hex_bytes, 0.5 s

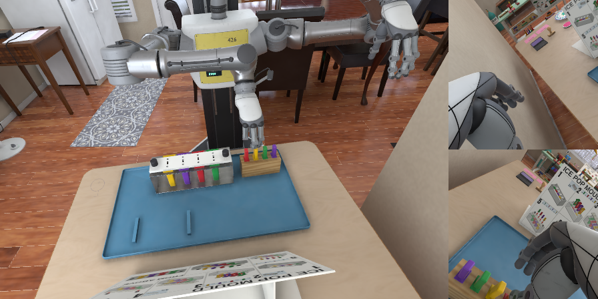R 63 513 593, -1 100 0, 13 1 -99, 30, tips 15 28 134, 26 74 136, 7 74 135, -11 44 70. L 422 318 663, 0 100 0, -12 0 99, 104, tips 9 10 133, 25 -112 135, 7 -113 135, -11 -113 131. Base. Camera 1403, -4 68 73, 100 6 0

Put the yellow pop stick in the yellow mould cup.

8677F48BE800800800B5D8008008008008008008008008008008008008098047FB800800800000800800800800800800800800800800800800800800800
